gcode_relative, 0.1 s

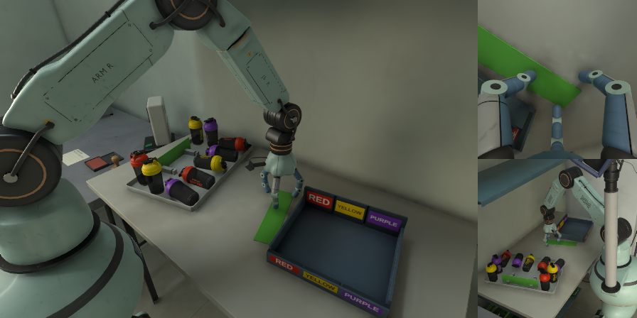R 489 -171 16, -5 -2 -100, 92 38 -6, 77, tips 0 -46 147, 39 24 146, -42 23 146. Base. Camera -32 -512 516, 62 59 -51, 67 -74 -5

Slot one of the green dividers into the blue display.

G91 G1 X-3.9 Y4.9 Z0.4 A0.0 B0.1 C1.9 S75.7
M100 (middle) 1.0 0.0 0.0
